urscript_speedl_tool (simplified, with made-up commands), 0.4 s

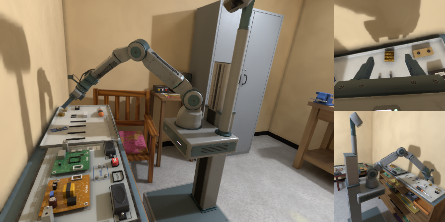R -576 339 1053, -65 74 -16, -26 -1 97, 71. Base. Camera 417, 3 30 95, 100 -9 0

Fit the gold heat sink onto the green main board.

speedl(in_tool([-0.024, -0.005, 0.109, -0.09, 0.02, 0.10]), a=5)
rq_move(145)
set_base([0.000, 0.000, 0.000])
